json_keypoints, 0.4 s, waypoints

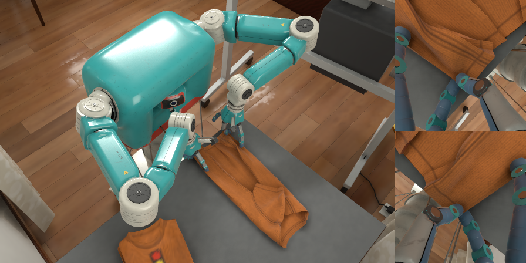R 261 -69 804, 3 17 -98, -17 -97 -17, 0, tips 0 -5 123, 75 0 122, 0 6 125, -84 0 118. L 292 89 804, -3 -18 -98, -17 -97 18, 0, tips 0 2 124, 75 0 122, 0 -8 125, -75 0 122. Base. Camera 703 -545 1841, -39 44 -81, 75 66 0
{"right": {"points": [257.2, -89.6, 921.7, 262.2, -59.3, 805.2, 258.8, -78.7, 801.8], "thumb": [0.0, -4.5, 122.7], "index": [75.2, 0.0, 122.1], "middle": [0.0, 5.5, 125.2], "ring": [-84.4, 0.0, 117.9]}, "left": {"points": [295.0, 110.6, 921.7, 290.1, 79.4, 805.5, 293.5, 98.7, 801.9], "thumb": [0.0, 1.9, 124.0], "index": [75.0, 0.0, 121.8], "middle": [0.0, -7.7, 125.0], "ring": [-75.4, 0.0, 122.1]}, "base": [0.0, 0.0, 0.000]}

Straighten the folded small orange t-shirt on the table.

{"right": {"points": [257.6, -89.2, 921.6, 262.4, -59.4, 805.0, 259.0, -78.8, 801.7], "thumb": [0.0, 11.3, 112.0], "index": [74.8, 0.0, 122.4], "middle": [0.0, -21.9, 104.8], "ring": [-84.7, 0.0, 118.0]}, "left": {"points": [295.1, 112.3, 921.1, 290.1, 79.5, 805.4, 293.5, 98.9, 801.5], "thumb": [0.0, -16.9, 111.3], "index": [75.1, 0.0, 121.7], "middle": [0.0, 20.2, 105.2], "ring": [-75.0, 0.0, 122.2]}, "base": [0.5, 0.0, 0.000]}
